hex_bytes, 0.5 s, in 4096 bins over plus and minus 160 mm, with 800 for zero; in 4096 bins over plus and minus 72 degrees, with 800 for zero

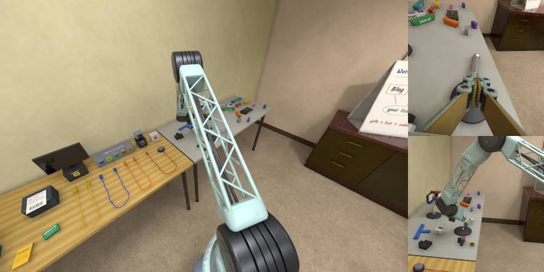R 71 705 1041, 70 61 38, 48 -1 -88, 0. Camera 812, 0 61 79, 100 0 0

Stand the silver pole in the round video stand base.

92C7FD9BD7FF5C9800C7A
